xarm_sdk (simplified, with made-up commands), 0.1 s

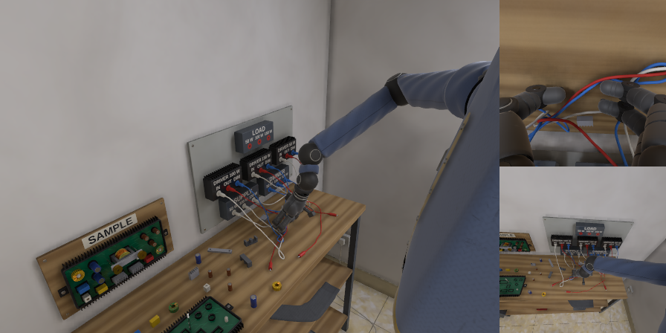R 690 -344 12, 39 -3 -92, 6 100 -1, 47, tips 0 -36 159, 15 33 160, -15 34 160. Base. Camera 113 538 750, 60 -70 -40, -77 -63 -6
arm.set_servo_cartesian([689.9, -343.8, 11.7, -179.4, 23.3, 176.5])
arm.set_gripper_position(260)
arm.move_thumb(0.0, -35.8, 158.9)
arm.move_index(15.2, 32.7, 159.7)
arm.move_middle(-15.2, 33.9, 160.0)
base.move(0.0, 0.0, 0.0)

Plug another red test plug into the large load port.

arm.set_servo_cartesian([687.8, -342.5, 10.9, -179.3, 23.2, 176.7])
arm.set_gripper_position(267)
arm.move_thumb(0.0, -35.5, 158.9)
arm.move_index(15.2, 35.5, 160.8)
arm.move_middle(-15.2, 34.9, 160.0)
base.move(-0.1, 0.0, 0.0)
